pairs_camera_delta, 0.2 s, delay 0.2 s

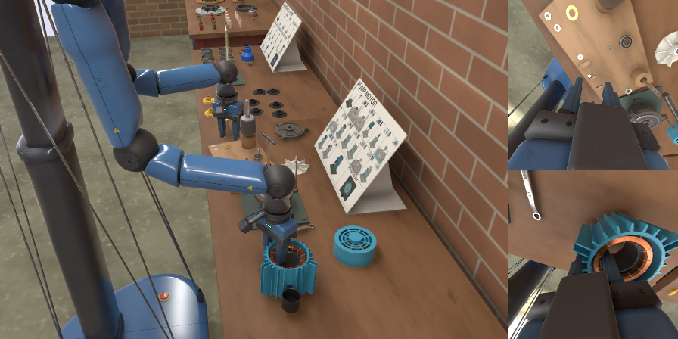R 52 210 1163, -1 82 57, 67 43 -61, 33. L -83 -118 1588, 3 83 55, 92 20 -35, 40. Base. Camera 906, -2 -84 -55

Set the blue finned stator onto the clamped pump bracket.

R: position x=+9 y=-88 z=+0 rotation rx=-0.9 ry=+14.6 rz=+7.6 grip=-11 | L: position x=-2 y=-1 z=+1 rotation rx=-0.1 ry=+0.1 rz=-0.1 | base forward=+0 left=+0 turn_left=+0.0
